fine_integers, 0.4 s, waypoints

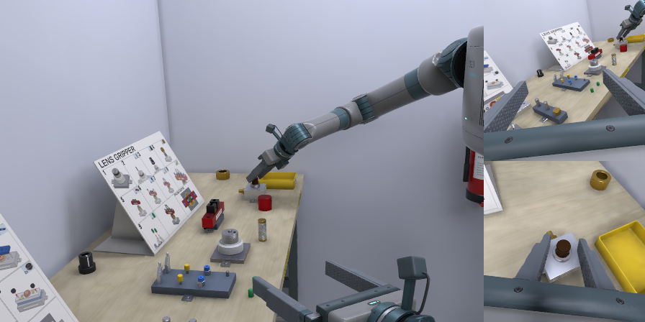R 673 -503 79, 57 -49 -66, -65 -76 0, 46. L 578 428 200, 56 -83 -7, -83 -55 -11, 128. Base. Camera 615 1040 551, 7 -96 -26, -100 -6 -5
67319,-50256,7942,24703,-9100,11091,4601,57814,42817,19954,16720,-10111,16514,12800,0,0,0

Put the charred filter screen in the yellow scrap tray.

67355,-50328,7342,24719,-9097,11100,4601,57784,42825,19971,16711,-10118,16528,12800,3,-4,1
